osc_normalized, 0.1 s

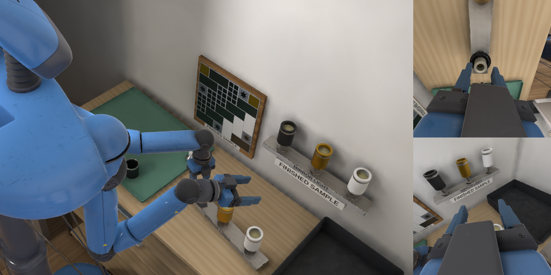R 467 -428 359, 83 -45 -32, -48 -88 0, 72. L 520 -174 117, -4 -3 -100, -96 29 3, 46. Base. Camera -364 -881 1573, 54 42 -73, 68 -73 8

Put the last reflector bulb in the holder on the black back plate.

[0.000, 0.000, 0.000, 0.000, 0.000, 0.000, -0.53, -0.014, 0.039, 0.028, -0.052, 0.069, 0.069, 0.03, 0.000, 0.000, 0.000]
